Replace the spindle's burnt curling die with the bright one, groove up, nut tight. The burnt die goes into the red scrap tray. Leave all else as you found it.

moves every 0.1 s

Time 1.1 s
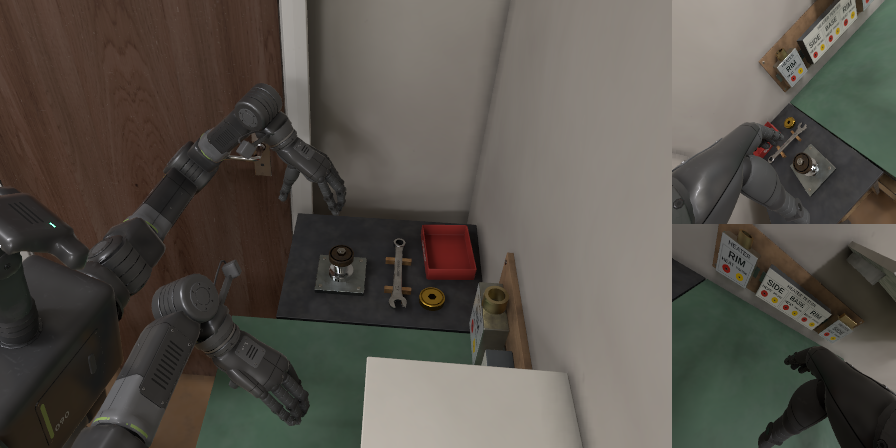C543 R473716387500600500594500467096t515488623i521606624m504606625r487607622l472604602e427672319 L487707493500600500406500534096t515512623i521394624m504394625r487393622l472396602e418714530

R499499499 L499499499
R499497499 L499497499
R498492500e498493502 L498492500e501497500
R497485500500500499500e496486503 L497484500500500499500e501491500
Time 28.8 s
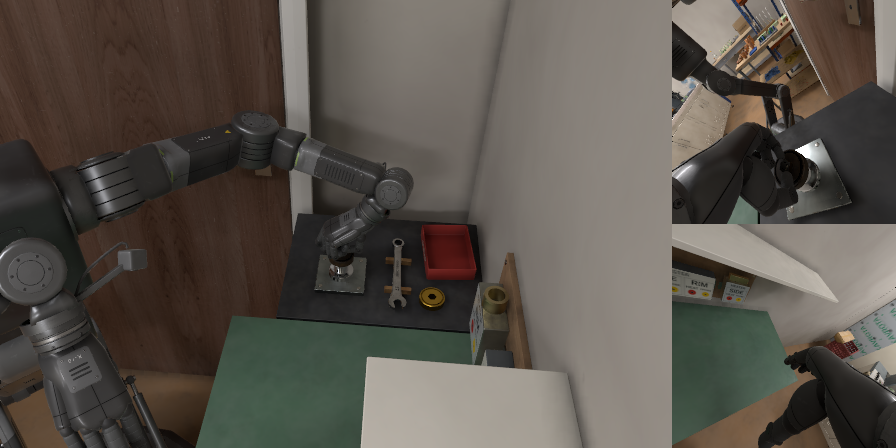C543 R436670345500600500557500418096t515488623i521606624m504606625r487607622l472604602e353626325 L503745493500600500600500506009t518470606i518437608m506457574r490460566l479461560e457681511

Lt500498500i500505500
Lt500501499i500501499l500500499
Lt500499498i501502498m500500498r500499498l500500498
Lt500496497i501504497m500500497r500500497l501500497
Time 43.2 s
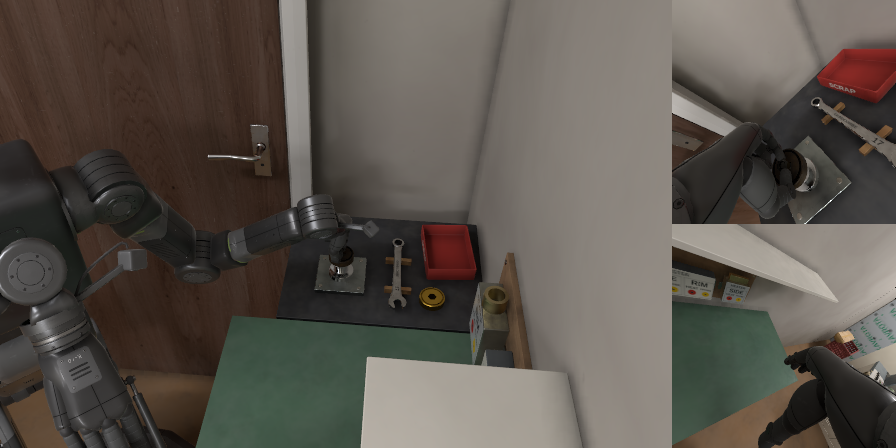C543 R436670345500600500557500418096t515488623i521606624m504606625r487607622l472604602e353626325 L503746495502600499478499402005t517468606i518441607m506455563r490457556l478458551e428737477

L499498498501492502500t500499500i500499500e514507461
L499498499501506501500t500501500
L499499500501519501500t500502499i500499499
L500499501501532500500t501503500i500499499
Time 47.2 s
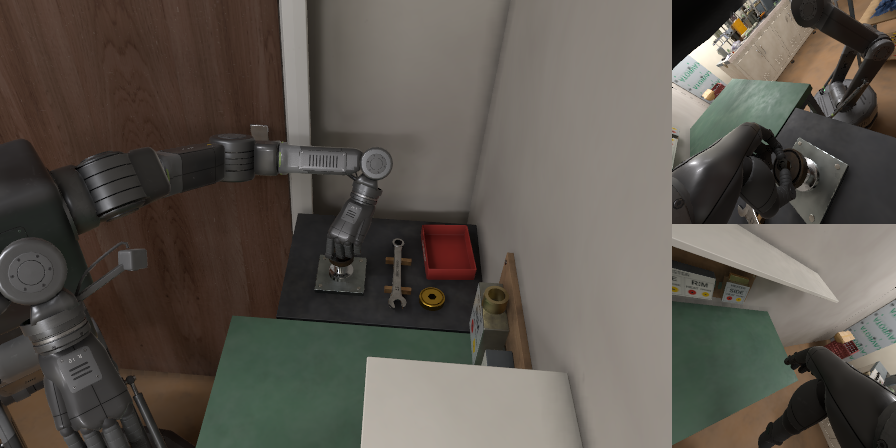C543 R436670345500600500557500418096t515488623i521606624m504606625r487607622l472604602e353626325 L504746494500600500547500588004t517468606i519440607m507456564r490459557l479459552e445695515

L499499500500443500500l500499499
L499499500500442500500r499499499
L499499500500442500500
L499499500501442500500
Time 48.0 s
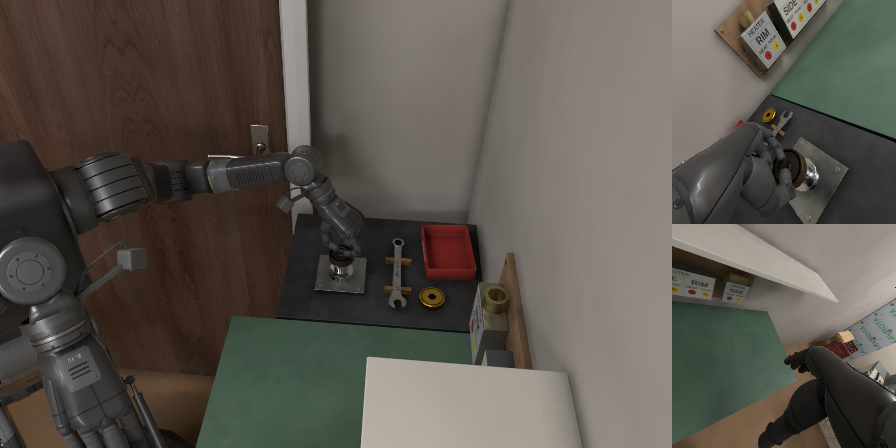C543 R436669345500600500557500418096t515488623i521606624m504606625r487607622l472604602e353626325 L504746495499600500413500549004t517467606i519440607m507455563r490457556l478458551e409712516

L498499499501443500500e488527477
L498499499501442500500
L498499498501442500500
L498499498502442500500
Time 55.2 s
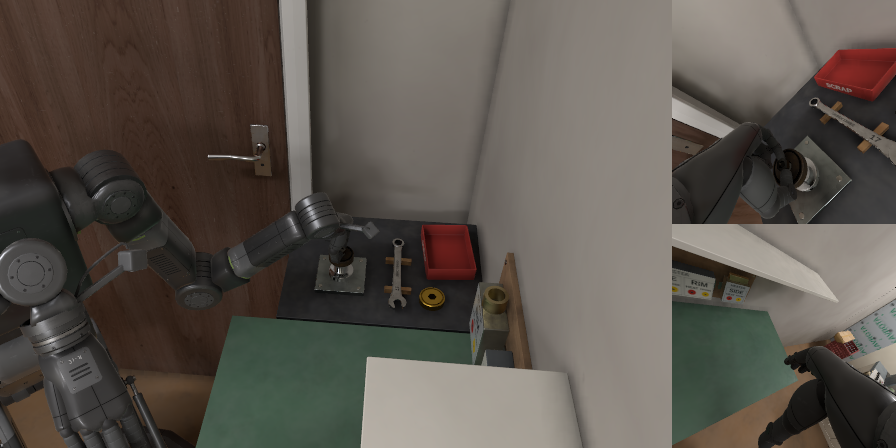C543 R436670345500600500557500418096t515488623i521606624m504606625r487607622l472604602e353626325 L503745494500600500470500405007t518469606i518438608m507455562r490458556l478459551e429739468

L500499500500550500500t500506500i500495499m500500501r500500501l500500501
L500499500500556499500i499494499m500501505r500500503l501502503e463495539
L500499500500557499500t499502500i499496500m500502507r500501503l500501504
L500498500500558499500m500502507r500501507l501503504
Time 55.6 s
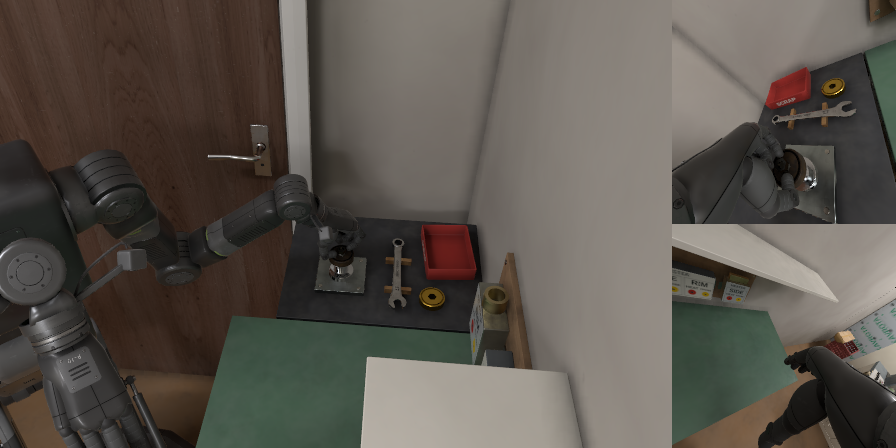C543 R436670345500600500557500418096t515488623i521606624m504606625r487607622l472604602e353626325 L503746494499600500408499460015t517474606i517432608m507456568r490459559l478460554e415738482

L501498500500559499500m500500506r500501505l500501505
L501498500500557499500m500500505r500500504
L501499499499557500500r500500502l500499503e503474538
L501498498499557500500r500500502l501500502
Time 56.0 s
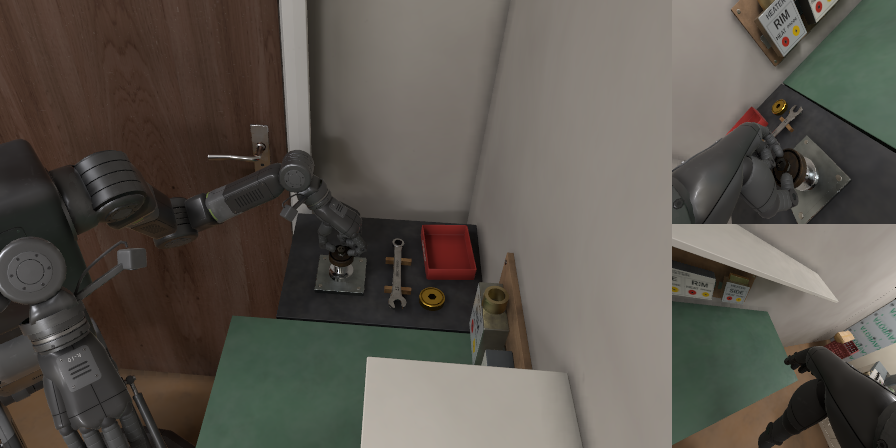C543 R436669345500600500557500418096t515488623i521606624m504606625r487607622l472604602e353626325 L503745495499600500408499540014t517473606i517432608m507457574r490460564l478461558e411728500

L501498498499558499500
L500498498500558499500e533472523
L500499498500558500500r500500501
L500498497500558500500
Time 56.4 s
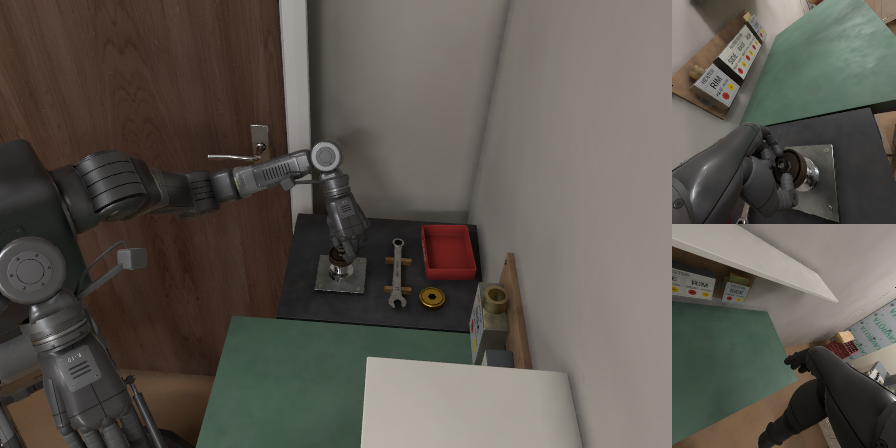C543 R436669345500600500557500418096t515488623i521606624m504606625r487607622l472604602e353626325 L504745494500600500467500594014t517473606i517432608m507457574r490460566l479461559e423716510

L500498498500558500500e544460516
L499498498500558500500e544454514
L499499498500558500500e543451509
L499499498500558500500
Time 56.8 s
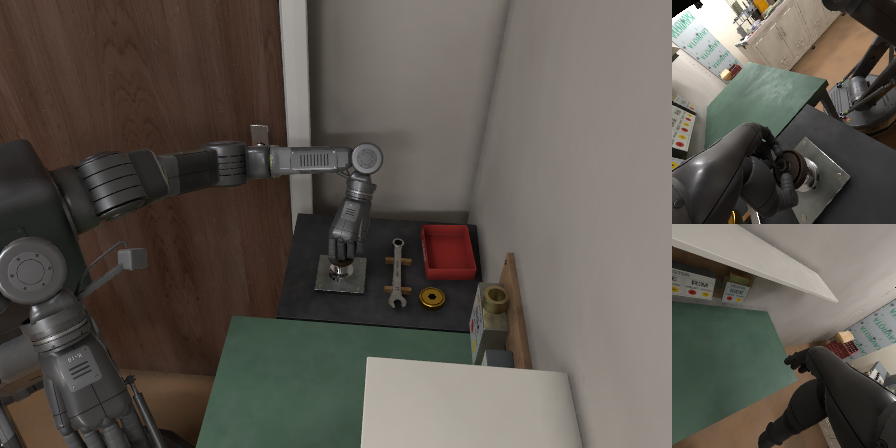C543 R436669345500600500557500418096t515488623i521606624m504606625r487607622l472604602e353626325 L504745494500600500547500588014t517473606i517432608m507457574r490460566l479461559e441699515

L499499498500557500500e540461494
L499498498500557500500
L498498498500556500500t500498500i500502500e528471491
L498499499500547500500t501495500i501505500
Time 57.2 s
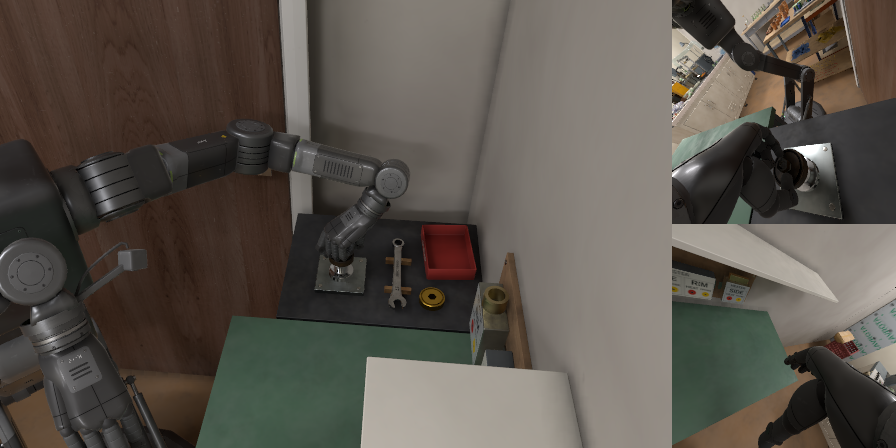C543 R436670345500600500557500418096t515488623i521606624m504606625r487607622l472604602e353626325 L503745493500600500596500529013t517473606i517433608m507457574r490460566l479461559e454686512

L498499499500536500500i501505500
L498499499499519500500i500505500
L499498499500504500500t499503500i500505500
L499499500500488500500t499502499i500501499
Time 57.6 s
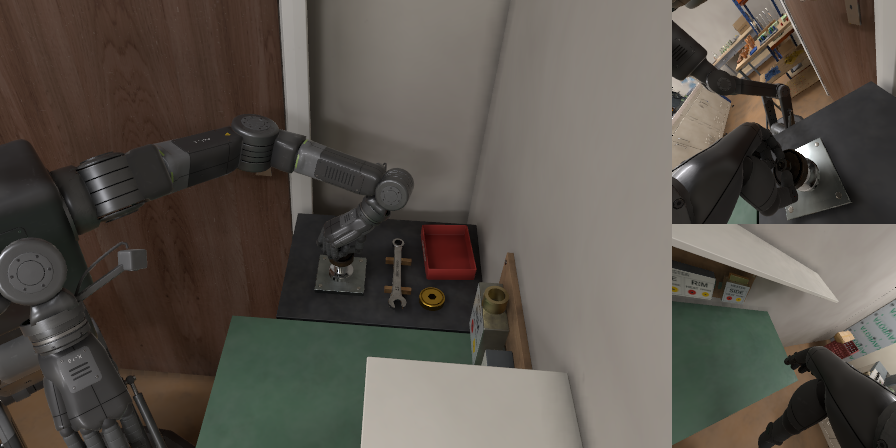C543 R436670345500600500557500418096t515488623i521606624m504606625r487607622l472604602e353626325 L503745493500600500600500506008t518470607i518438608m507457574r490460566l479461559e457683511

L500499499500476500500t500498498i501502498m500500498r500500498l500499498
L500499499500462500500i500503498m500500497r500500497l500500497e489509505
L500498499500450500500t501495499i501504499m500500497l501500497
L500498500500443500500m500500497r500500497l501500497
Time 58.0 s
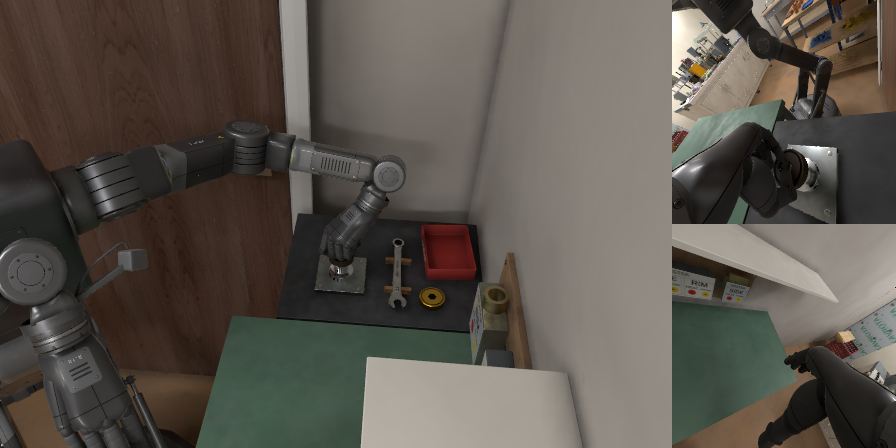C543 R436670345500600500557500418096t515488623i521606624m504606625r487607622l472604602e353626325 L504745493500600500579500561005t518469605i518440607m507457571r490460563l479461557e453687513

L500499500500443500500t500496499i501504498m500500497r500500497
L500499500500443500500m500500497l500500498e459522513
L499499500500443499500t501495498i501506498m500500497r500500497l500500498
L499498500500442499500m500500497l500500498e451529506
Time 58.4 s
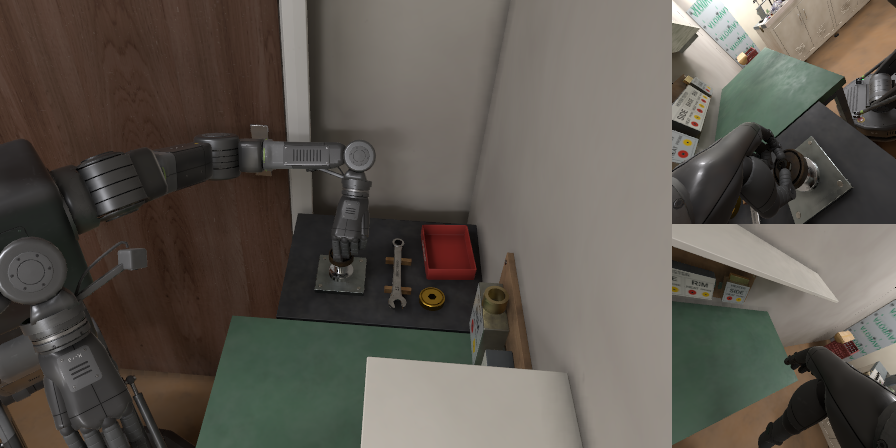C543 R436669345500600500557500418096t515488623i521606624m504606625r487607622l472604602e353626325 L504745494500600500509500600004t517467606i519440607m507457567r491460560l479461554e437697519

L499499500500442500500m500500497r500500497l500499498e450535498
L499499500500442500500m500500497r499499498
L498499499501442500500
L498499499501442500500m500499498r500499499l500499499e458522491
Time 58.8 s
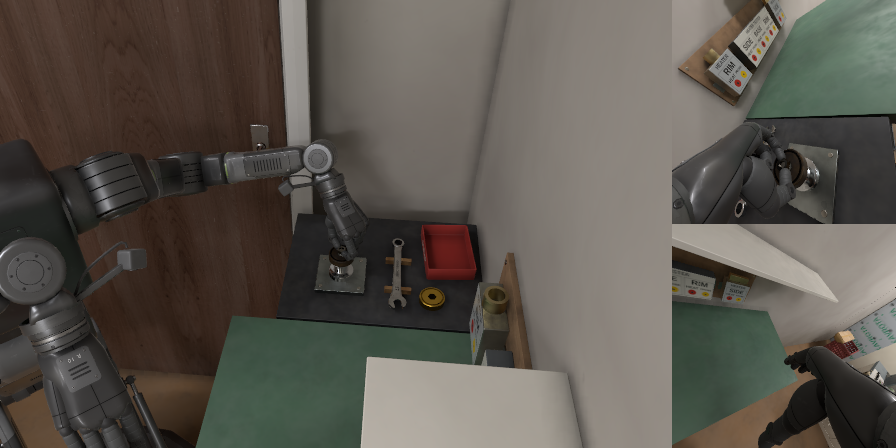C543 R436670345500600500557500418096t515488623i521606624m504606625r487607622l472604602e353626325 L504745495499600500433499574004t517467606i519440608m507456564r490459558l479460552e417708518

L498499499501442499500
L498499499501443499500m500499499r500499499l500499499
L498499498501442499500e487528476
L498499498501442500500
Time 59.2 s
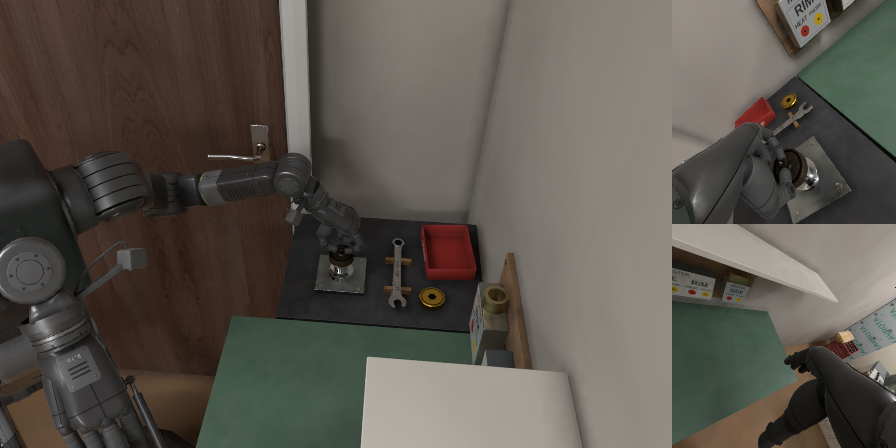C543 R436669345500600500557500418096t515488623i521606624m504606625r487607622l472604602e353626325 L503745495499600500401499512004t517467606i519440608m507455563r490458557l478459551e406718511

L499499498501442500500r500499499
L499499498501442500500
L499499498501443500500
L499498498501452500500
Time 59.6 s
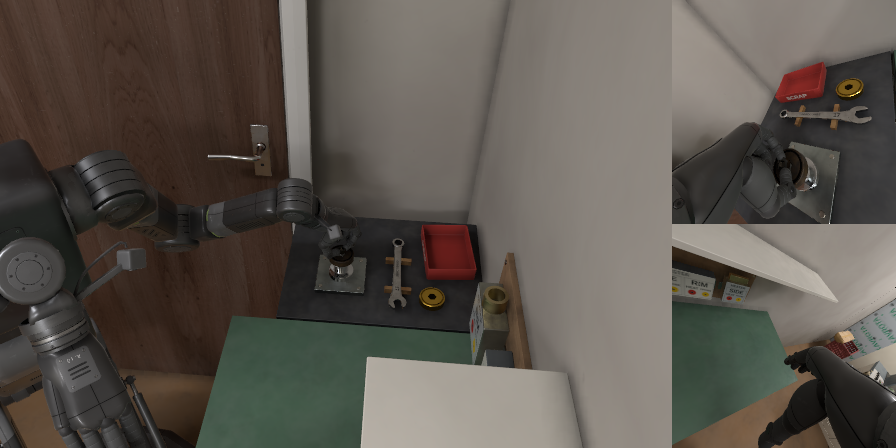C543 R436670345500600500557500418096t515488623i521606624m504606625r487607622l472604602e353626325 L503745495501600499429499430004t518467606i519440608m507455563r490458556l478459551e414729497

L499498498502464501500
L499497498502479501500
L499495499
L499491499
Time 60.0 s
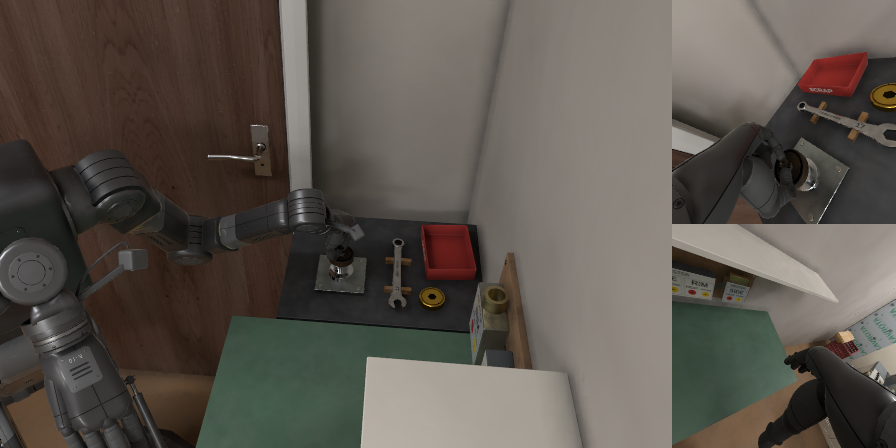C543 R436670345500600500557500418096t515488623i521606624m504606625r487607622l472604602e353626325 L502744495500600500449500414004t518467606i519440608m507455563r490458556l478459551e422732491

L500488499
L500488499
L500490499i501507496r499499500
L500493499
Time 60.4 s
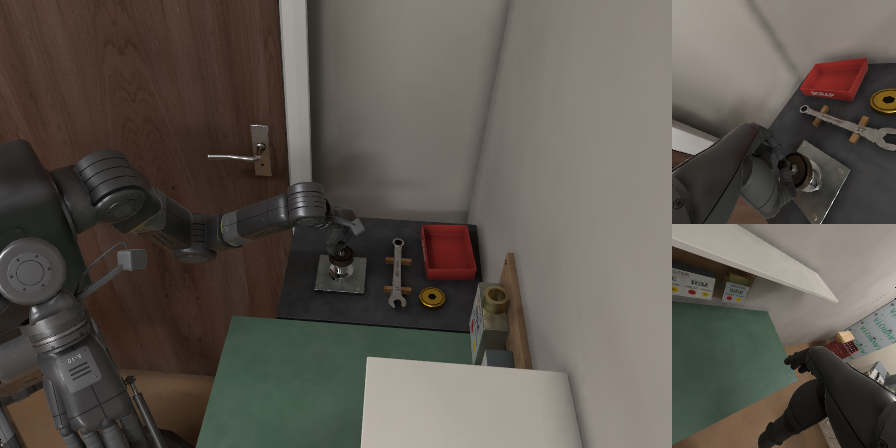C543 R436670345500600500557500418096t515488623i521606624m504606625r487607622l472604602e353626325 L503741495500600500449500414004t518467606i519440608m507455563r490457556l478459551e424731491

hold
hold
L500506511500505500500
L502512525500510500500
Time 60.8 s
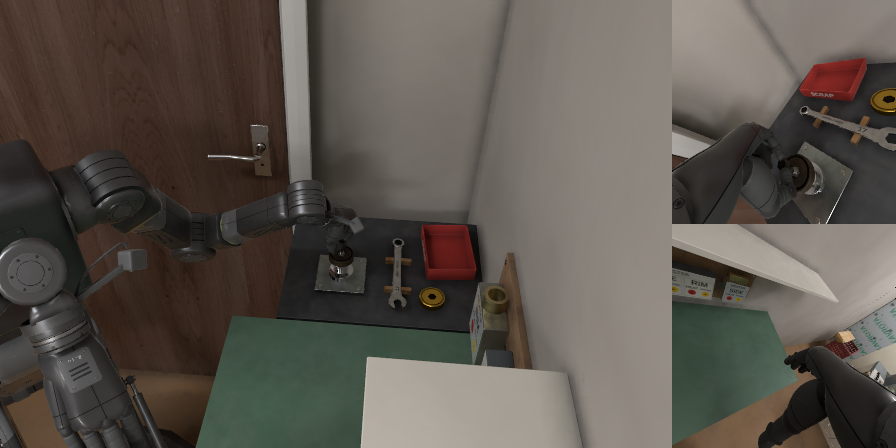C543 R436670345500600500557500418096t515488623i521606624m504606625r487607622l472604602e353626325 L503742498500600500445500416004t518467606i519440608m507455563r490457556l478459551e423731492

L503513540500515500500
L504510546500517500500e477489523
L504516545500516499500
L503524538500514499500
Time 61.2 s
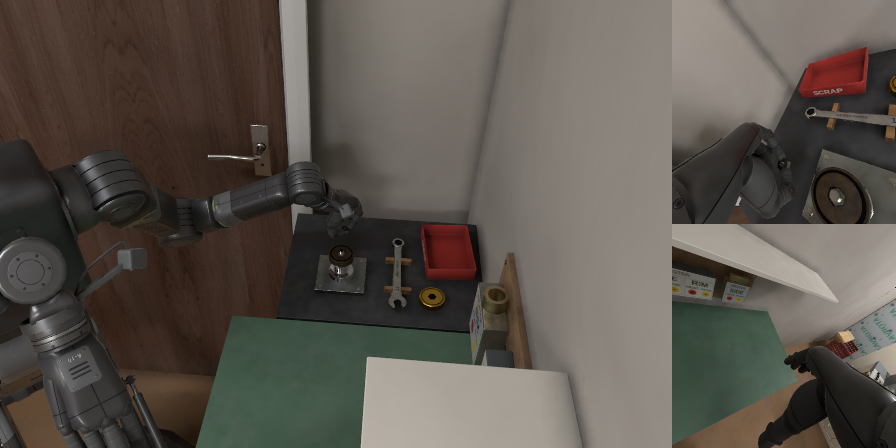C543 R436670345500600500557500418096t515488623i521606624m504606625r487607622l472604602e353626325 L505748515500600500428500431004t518467606i519440608m507455563r490457556l478459551e414728500

L502533527500510499500
L501535517500506499500
L501531507501503500500
L500523501
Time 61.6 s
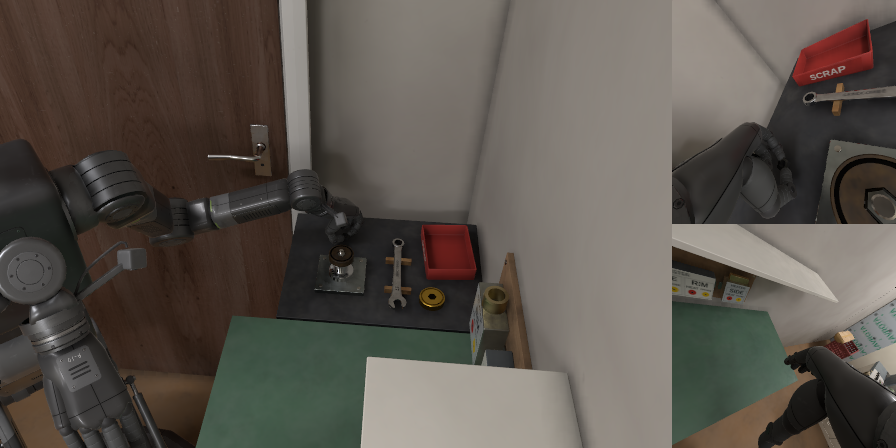C543 R436670345500600500557500418096t515488623i521606624m504606625r487607622l472604602e353626325 L506762522499600500423499437004t518467606i519440608m507455563r490457556l478459551e409728500

L500514499
L500508499500500499500
hold
hold
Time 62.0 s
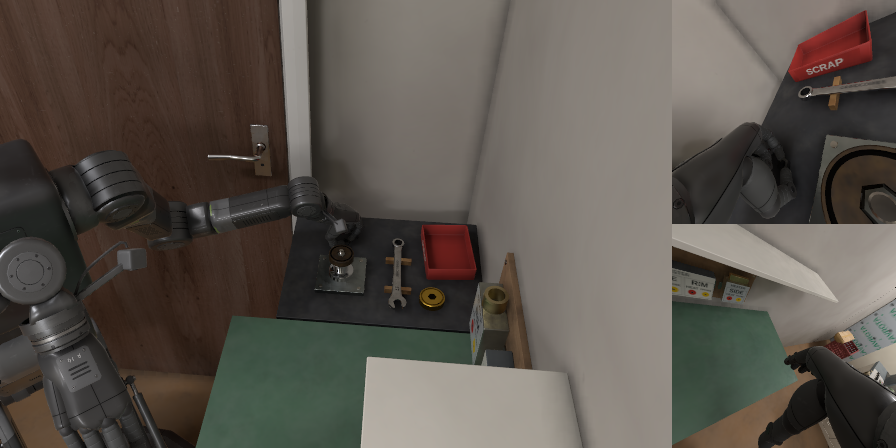C543 R436669345500600500557500418096t515488623i521606624m504606625r487607622l472604602e353626325 L506765522500600500423500437004t518467606i519440607m507455563r490457556l478459551e409729499

hold
Lt500498499i500504498
Lt500501500i500501500
Li500499500
Lt500502500i500498500
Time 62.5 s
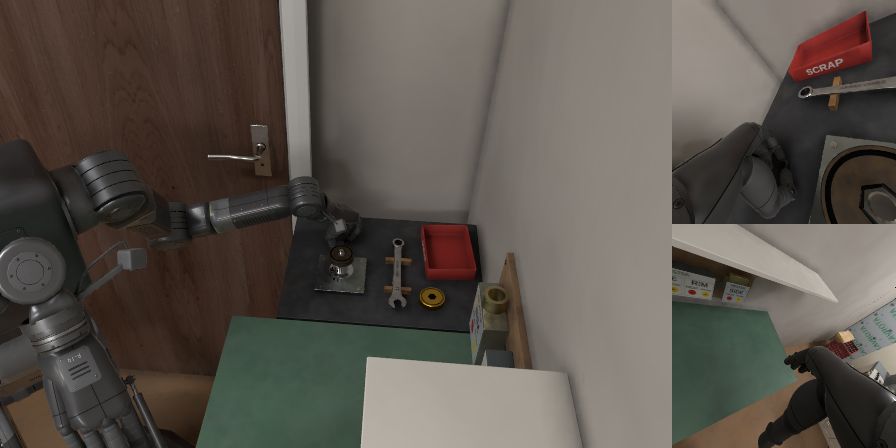C543 R436669345500600500557500418096t515488623i521606624m504606625r487607622l472604602e353626325 L506765522500600500423500437006t518468606i519439608m507455563r490457556l478459551e409729499

Lt500502500
Lt500503501i500497500
Lt499506502i499494500m500501504r500502503l500500502
Lt499505501m500502507r500501503l500501503
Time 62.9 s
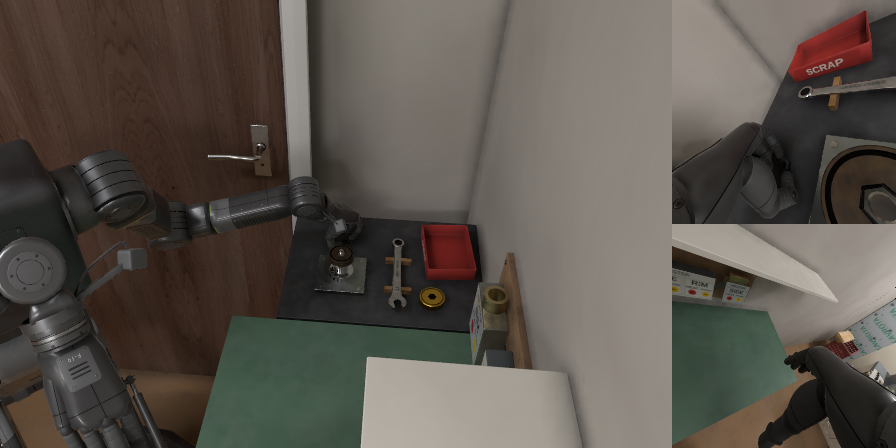C543 R436670345500600500557500418096t515488623i521606624m504606625r487607622l472604602e353626325 L506765522500600500423500437013t518473607i518434608m507456565r490458558l478459552e409729499

Li499495500m500502508r500502507l501502506
Lt499502499i499498500m500500506
L499496499m500499505r500500504l500500503
L499491499r500500502l500500502
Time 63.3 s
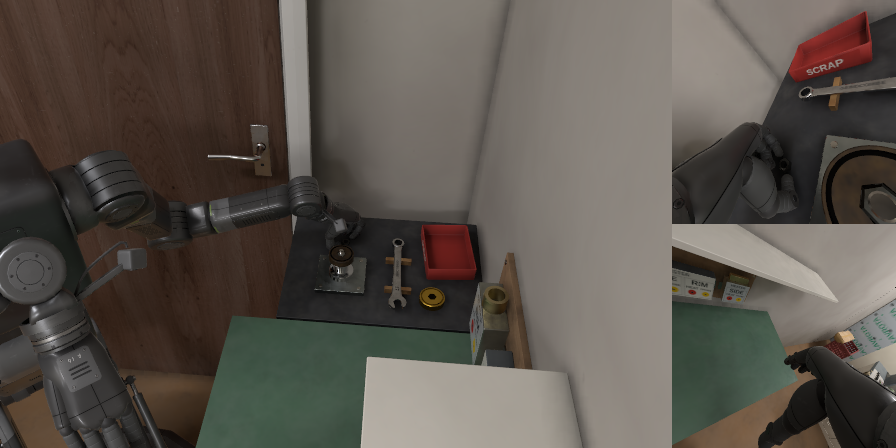C543 R436670345500600500557500418096t515488623i521606624m504606625r487607622l472604602e353626325 L506764522500600500423500437016t517475606i517431608m507457573r490459564l478460557e409729499

L500481498r500500502l500500502
L500469497t500499500
L500460496
L499456494r500501501e509489513
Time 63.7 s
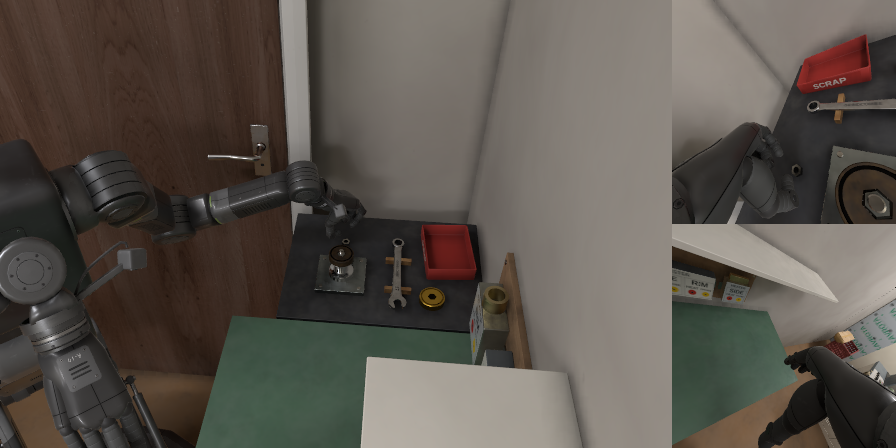C543 R436670345500600500557500418096t515488623i521606624m504606625r487607622l472604602e353626325 L506752521500600500423500437016t517475606i517431608m507456574r490459565l478461559e410727501

L499460494
L499471494
L500483496
hold
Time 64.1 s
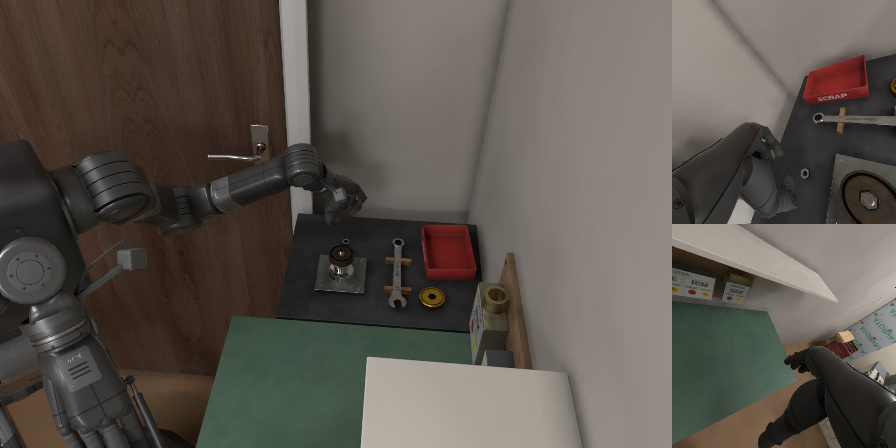C543 R436670345500600500557500418096t515488623i521606624m504606625r487607622l472604602e353626325 L505742520500600500423500437016t517475606i517431608m507456574r490460566l478461559e413724505

hold
L499499499
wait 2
Lt501502504i500497506m499500505
Lt501512514i501485515m499498521
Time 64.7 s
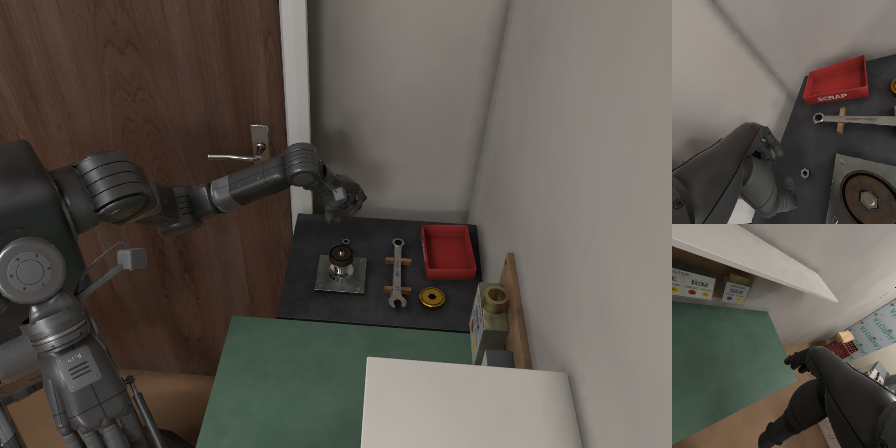C543 R436669345500600500557500418096t515488623i521606624m504606625r487607622l472604602e353626325 L505741520500600500423500437018t517476609i517429612m506457577r490460566l478461559e413724505

Lt502523518i504472517m498478542
Lt501532512i504472510m500445544
Lt500526503i506481501m500447528
Lt497515499i504491498m502460508
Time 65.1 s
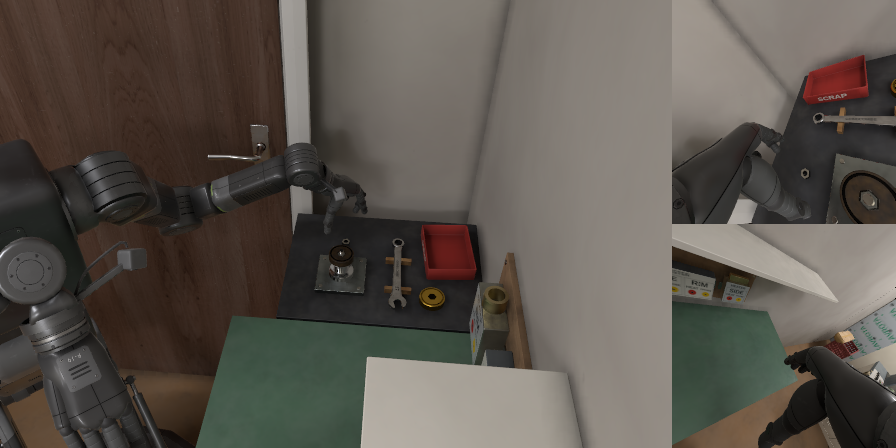C543 R436670345500600500557500418096t515488623i521606624m504606625r487607622l472604602e353626325 L505741520500600500423500437092t518509624i522398625m505406626r490460566l478461559e413724505

Lm501482500
Lt497502500
hold
L500498496t499492501i500504500m500506500
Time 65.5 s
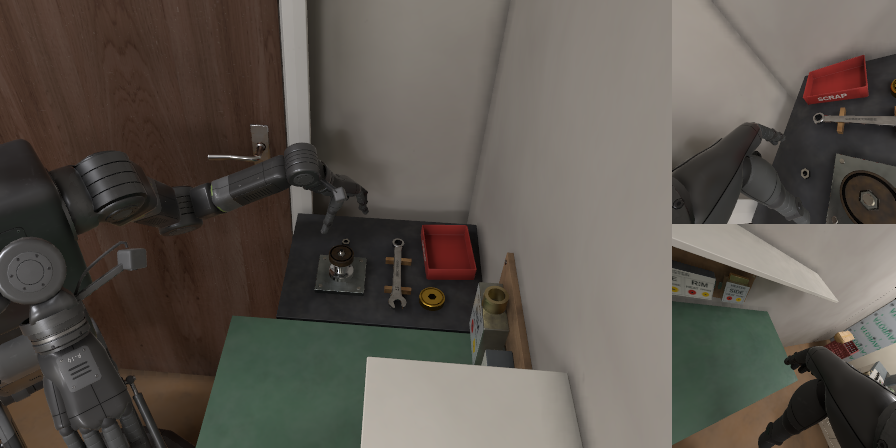C543 R436670345500600500557500418096t515488623i521606624m504606625r487607622l472604602e353626325 L505741520500600500423500437096t515512623i523397625m506394625r490460566l478461559e413724505

L499497489t500486501i500509500m500512500
L498495479t500486501i500510500m500512500
L497493468m500512500
L496492461t500496499m500505500
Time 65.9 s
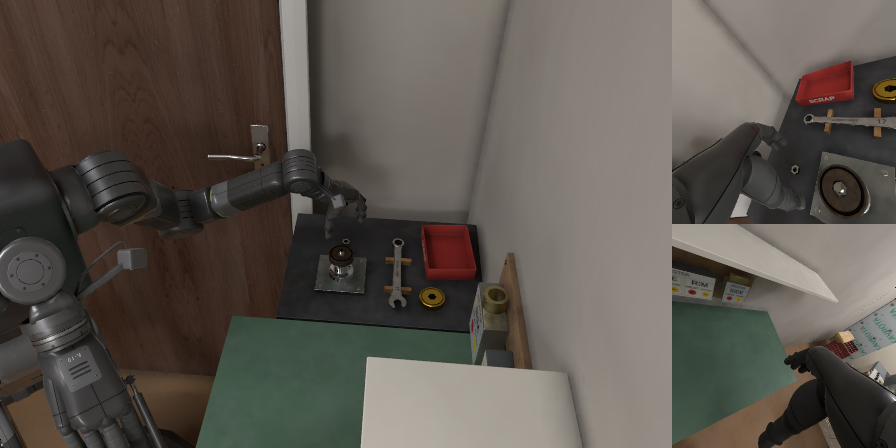C543 R436669345500600500557500418096t515488623i521606624m504606625r487607622l472604602e353626325 L505740510500600500423500437073t515496625i523408626m506409625r490460566l478461559e414725503

L496491458t500498498i500504500m500505500
L496493461
L497497468t500498500i500501500
L498503477i501500500e503502496
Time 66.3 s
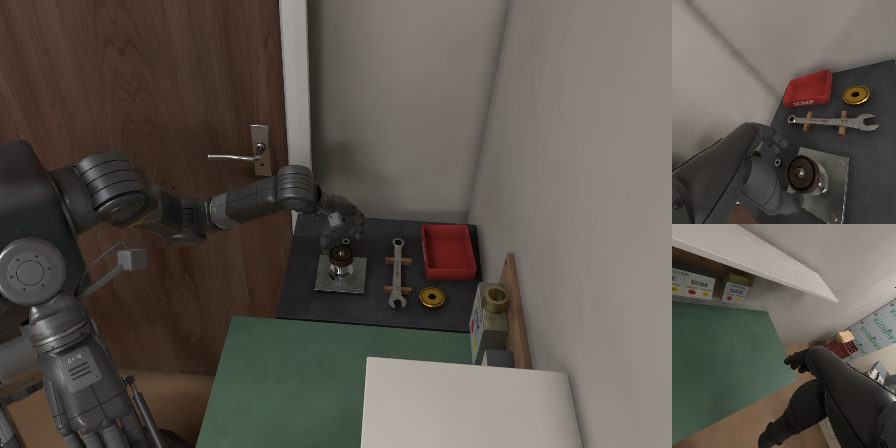C543 R436670345500600500557500418096t515488623i521606624m504606625r487607622l472604602e353626325 L503738496500600500423501437068t515494624i523411626m506412625r490460566l478461559e417727500

L499512488i500501500e497502498
L499517496i500502500
L499517499
L499511499
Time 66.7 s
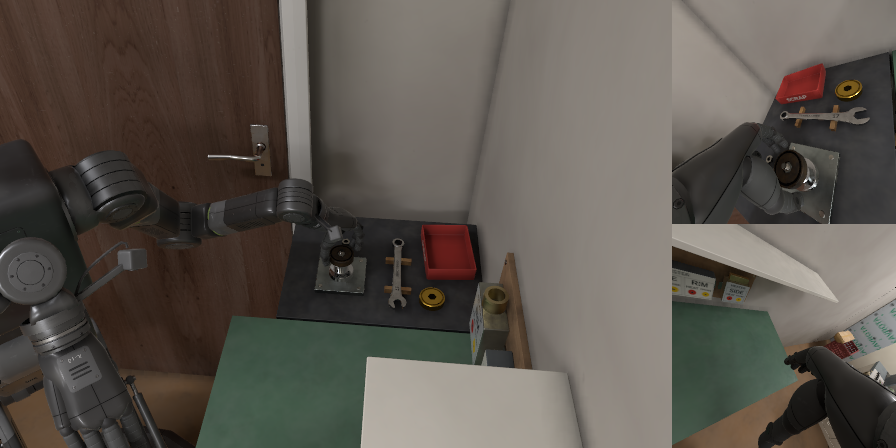C543 R436670345500600500557500418096t515488623i521606624m504606625r487607622l472604602e353626325 L503745494500600500423500437067t515494625i523412626m506412625r490460566l478461559e415729499

hold
L500501499
L500499499
Lt500496500i500504500m500504500
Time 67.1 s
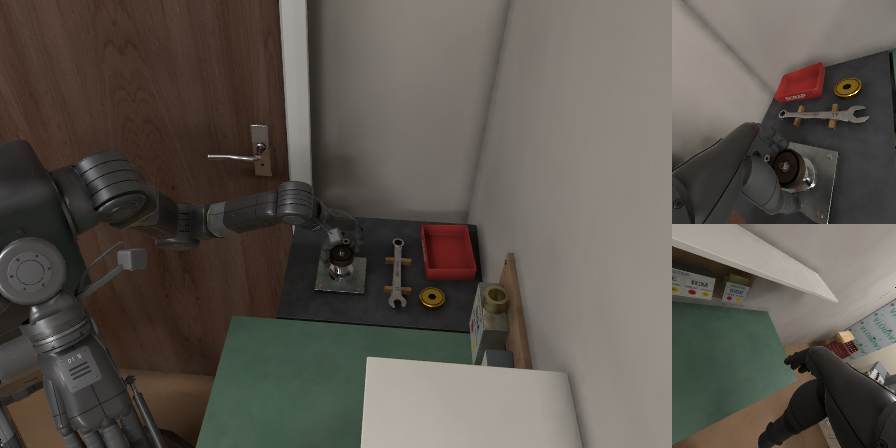C543 R436670345500600500557500418096t515488623i521606624m504606625r487607622l472604602e353626325 L503745494500600500423500437067t515494625i523412626m506412625r490460566l478461559e414729498

Lm500505500
Lt500496500i500504500m500505500
Lt500496500i500504500m500505500
Lt500496500i500504500m500505500
Lt500496500i500505500m500505500
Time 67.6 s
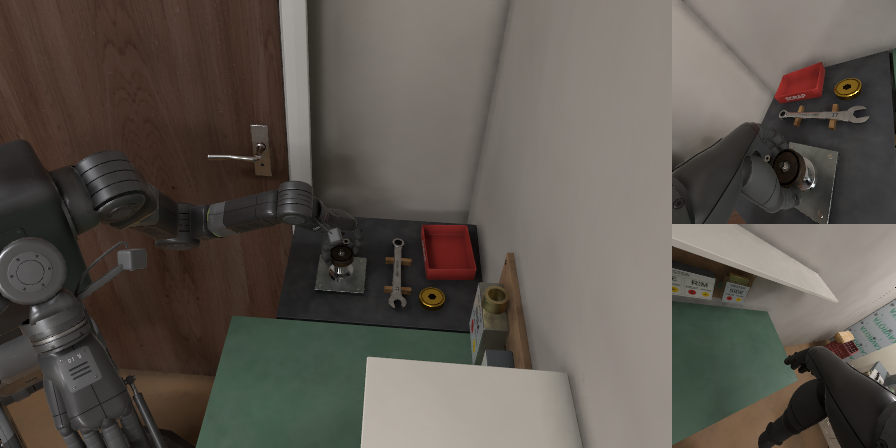C543 R436670345500600500557500418096t515488623i521606624m504606625r487607622l472604602e353626325 L503745494500600500423500437053t515487625i523419626m506420626r490460566l478461559e414729498

Lt500496500i500505500m501500500
Lt500496500i500499500
Li500501499m500503499
Lt500491499i500505499m500507499r500500497l501500498
Lt501487498i499509499m500509498
Lr500500497l501499497
Lt501486498i499509499m500509498r500500497
Ll501500498
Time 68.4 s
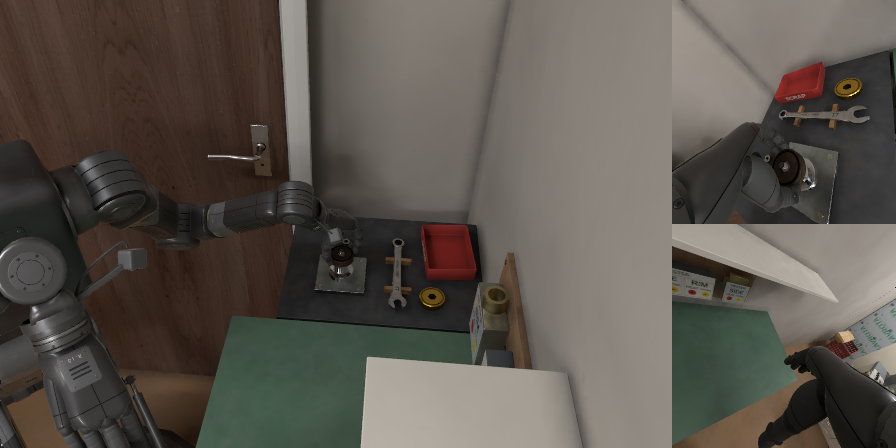C543 R436670345500600500557500418096t515488623i521606624m504606625r487607622l472604602e353626325 L503745494500600500423500437050t515485624i524420625m506420625r490460563l479460557e414729498

Lr500500497l500500498
Ll500500498
Lr500499497l500500498
hold
L499495499r500499497l500499498
L499491499
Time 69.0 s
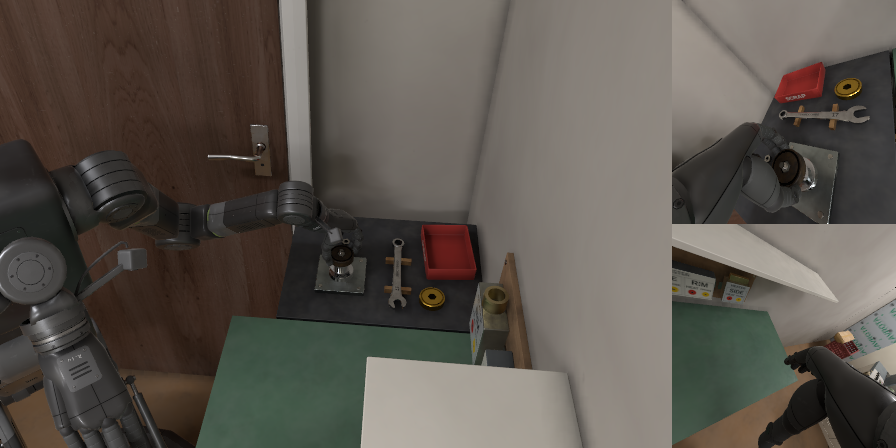C543 R436670345500600500557500418096t515488623i521606624m504606625r487607622l472604602e353626325 L503745494500600500423500437050t516485624i524420625m506420625r490459558l478460553e414729498

L500485499
L500480499i499508499r500499499l500499499
L503477499
L508474501500499500500
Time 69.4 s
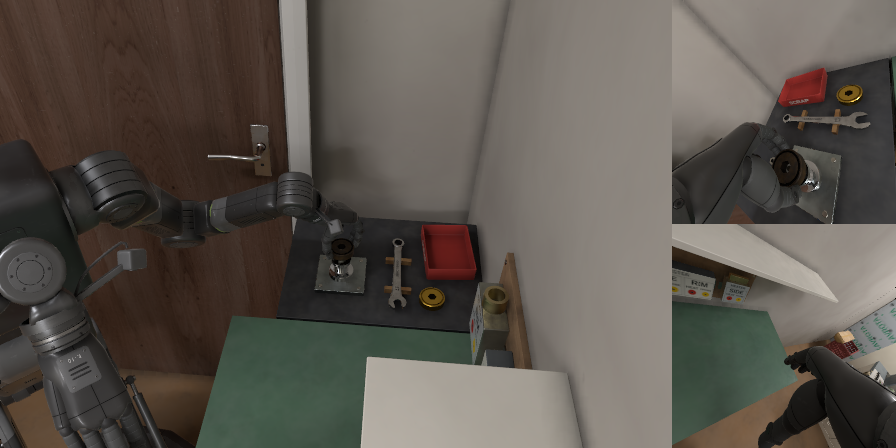C543 R436670345500600500557500418096t515488623i521606624m504606625r487607622l472604602e353626325 L503739494500600500423500437050t516486624i524421625m506421625r490458556l478458551e418728499

L523483506500497500500r500498499
L540497509500495500500e536489500
L551507512500494500500e540487498
L555509513501493500500e542485495
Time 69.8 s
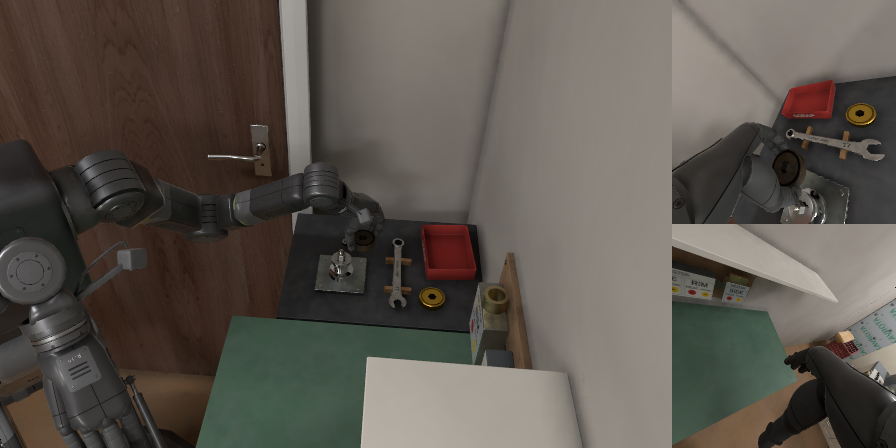C543 R436670345500600500557500418096t515488623i521606624m504606625r487607622l472604602e353626325 L518737498500600499427499432050t516486624i524421625m506421625r490457556l478458551e431723499

L554509513501493500500e542484492
L554509512501493499500e543482490
L555509513500493499500e543479488
L554509513500493499500e544475486
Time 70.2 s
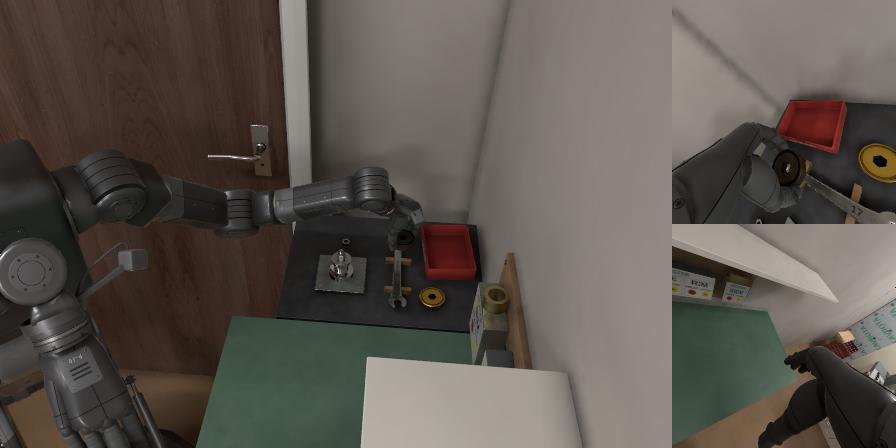C543 R436670345500600500557500418096t515488623i521606624m504606625r487607622l472604602e353626325 L540742503499600500434499425050t516486624i524421625m506421625r490457556l478458551e449716495

L554508513501494499500
L550508512501494499500
L542506511501495498500
L531503508501496498500
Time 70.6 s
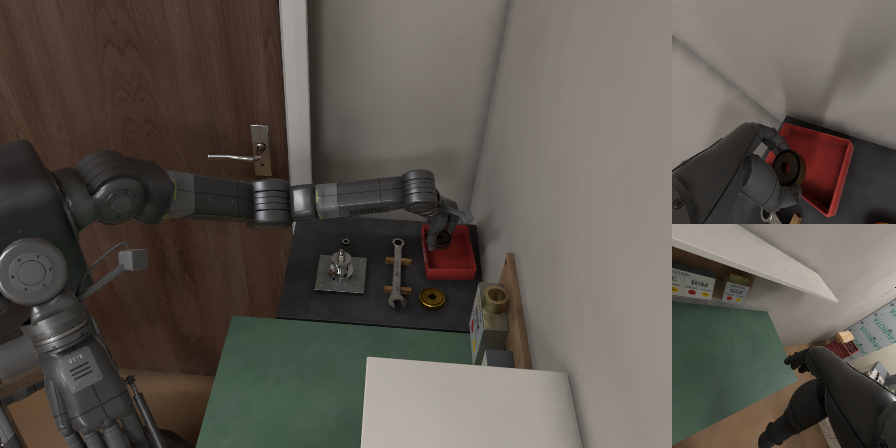C543 R436670345500600500557500418096t515488623i521606624m504606625r487607622l472604602e353626325 L559746508498600500439499420050t516486624i524421625m506421625r490457556l478458551e467703487

L518500505
L507498502500499499500
hold
hold
